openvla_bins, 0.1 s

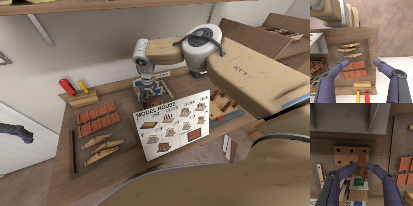R -38 -15 633, -1 64 77, -93 29 -25, 15, tips 0 -15 145, 0 17 145. L -380 109 268, 0 64 77, -93 28 -23, 60, tips 0 38 146, 0 -38 147. Base. Head -21 50. Camera 643, 0 -64 -77

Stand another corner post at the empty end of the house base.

144 118 127 128 128 128 1 128 128 128 128 128 128 128 128 128 128 128 128 122 128 128 128 128 128 128 128 128 128 128 128
